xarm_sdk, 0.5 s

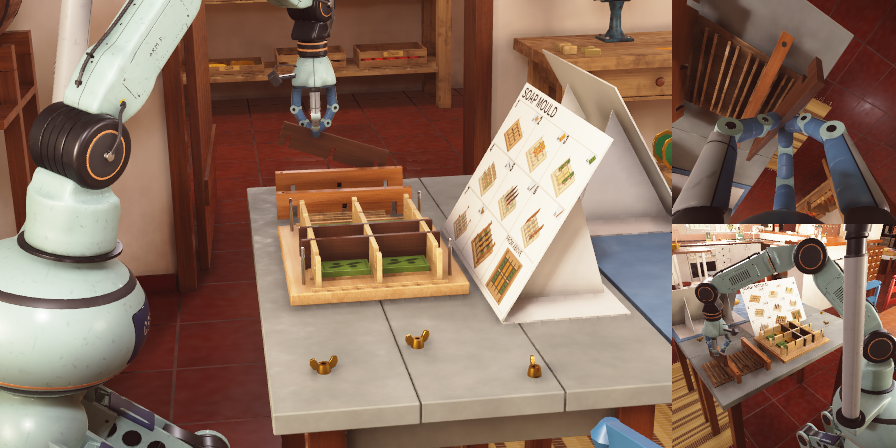R 366 422 132, 0 1 -100, 4 100 1, 3, tips 0 -13 145, 5 6 142, -6 6 142. Base. Camera 209 -1676 622, 9 95 -31, 99 -10 -3
arm.set_servo_cartesian([365.8, 421.5, 132.4, 179.5, 0.1, 177.5])
arm.set_gripper_position(18)
arm.move_thumb(0.0, -12.8, 144.8)
arm.move_index(4.9, 5.8, 142.4)
arm.move_middle(-5.8, 5.8, 142.2)
base.move(0.0, 0.0, 0.0)

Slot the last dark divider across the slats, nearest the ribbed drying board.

arm.set_servo_cartesian([366.0, 387.4, 191.7, 179.6, 0.0, 177.5])
arm.set_gripper_position(0)
arm.move_thumb(0.0, 4.8, 134.6)
arm.move_index(-9.3, -5.5, 131.8)
arm.move_middle(8.3, -4.4, 131.7)
base.move(0.1, -0.2, 0.0)
